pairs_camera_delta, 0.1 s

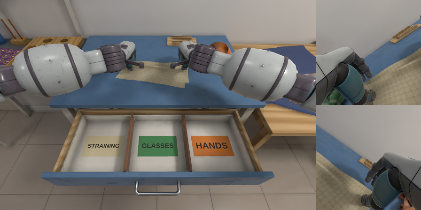R 125 -213 770, 0 25 97, -6 -97 25, 35, tips 21 31 153, 30 86 154, 6 86 154. L -130 -210 768, 0 26 96, -5 96 -26, 35, tips 21 -31 153, 30 -86 154, 6 -86 154. Base. Head 0 50. Camera 600, 0 -64 -77

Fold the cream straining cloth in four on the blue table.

R: position x=+0 y=-6 z=-8 grip=+4 thumb thumb_x=+0 thumb_y=-4 thumb_z=+1 index index_x=+0 index_y=+1 index_z=+0 middle middle_x=+0 middle_y=+0 middle_z=+0 | L: position x=+0 y=-7 z=-7 grip=+5 thumb thumb_x=+0 thumb_y=+5 thumb_z=+1 index index_x=+0 index_y=+0 index_z=+0 middle middle_x=+0 middle_y=-1 middle_z=+0 | base forward=+0 left=+0 turn_left=+0.0 | head pan=+0.0 tilt=-0.1
